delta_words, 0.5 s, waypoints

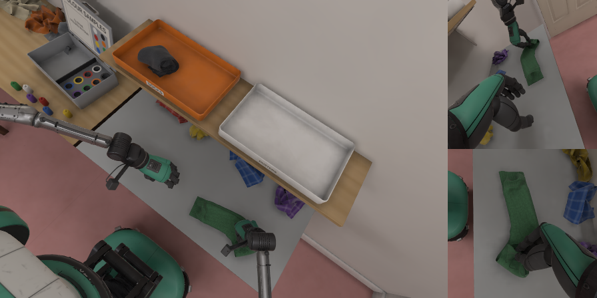R 172 933 37, 12 91 -41, -26 42 87, 0, tips 16 38 124, 22 51 126, 3 46 125, -12 47 122, -28 49 109. L -125 836 228, 0 100 -1, -96 0 27, 49, tips 15 -15 124, 21 -79 126, 4 -79 126, -13 -80 122, -27 -82 109. Base. Camera 978, 10 91 40, 99 -11 0

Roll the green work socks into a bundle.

R left 4 down 12 away 17 tipnear 1 ccw 1 tipright 1t506543475i496474486m501489493l500500500 L right 0 open 1t500500500i500500500m500500500r500500500l500500500 B500500500
